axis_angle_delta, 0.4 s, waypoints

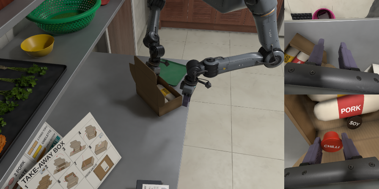R 381 -99 115, 30 5 -95, -15 99 0, 46. L 291 192 163, 14 2 -99, 72 68 11, 36. Base. Camera 863 1068 1155, -26 -70 -67, -92 39 -5

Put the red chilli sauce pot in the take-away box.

right position: 0.6 0.2 0.0; rotation: 0.04 -0.06 1.00 0.6; gripper: 4.5
left position: 0.0 0.0 0.0; rotation: -0.84 0.52 -0.11 0.1
base: 0.0 0.0 0.0
